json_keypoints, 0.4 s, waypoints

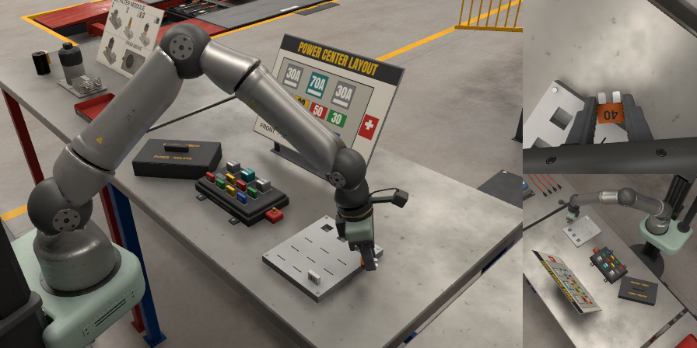R 392 -486 50, 12 -23 -97, -89 -46 0, 28. Base. Camera -341 -796 767, 66 52 -54, 59 -80 -5
{"arm": {"points": [377.8, -458.0, 165.5, 413.3, -475.0, 49.7, 370.7, -497.1, 49.8]}, "base": [0.0, 0.0, 0.000]}

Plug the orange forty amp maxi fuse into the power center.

{"arm": {"points": [480.1, -340.0, 184.2, 492.0, -368.2, 67.8, 472.1, -370.0, 67.9]}}
